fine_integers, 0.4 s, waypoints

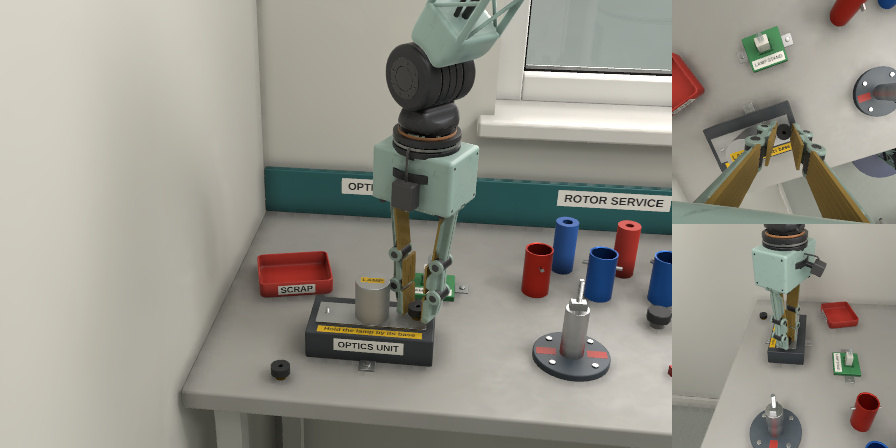R 601 -567 80, 0 0 -100, -89 45 0, 27. Base. Camera 572 499 745, 12 -88 -46, -99 -14 0
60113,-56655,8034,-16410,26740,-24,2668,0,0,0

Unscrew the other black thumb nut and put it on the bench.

60111,-56658,8034,-11163,29329,-30,4168,-20,-11,4
